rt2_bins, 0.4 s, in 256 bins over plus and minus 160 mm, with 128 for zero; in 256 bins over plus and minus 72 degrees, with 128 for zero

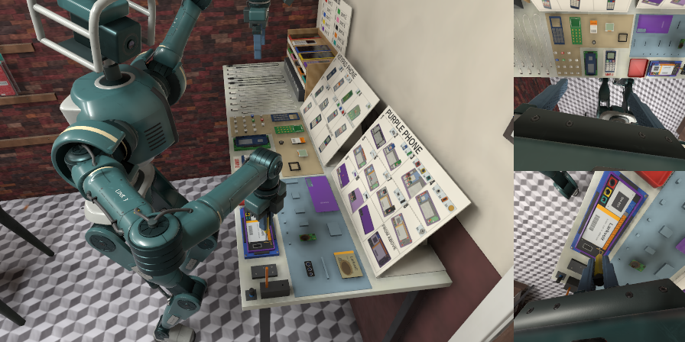R 438 -184 96, 0 0 -100, 57 82 0, 13. L 381 263 401, 0 0 -100, 0 -100 0, 110. Base. Camera 488 -760 776, -9 75 -65, 99 11 -2

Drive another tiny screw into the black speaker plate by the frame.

0 129 128 128 128 128 47 255 128 128 128 128 128 128 0 128 128 128
